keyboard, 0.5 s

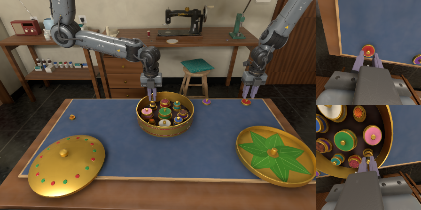R -41 512 738, 0 100 0, -100 0 5, 11. L 438 536 772, 0 100 0, -100 0 4, 28. Base. Camera 596, -2 60 80, 100 3 0

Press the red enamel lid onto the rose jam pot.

R> f20 x11 L> f18 w1
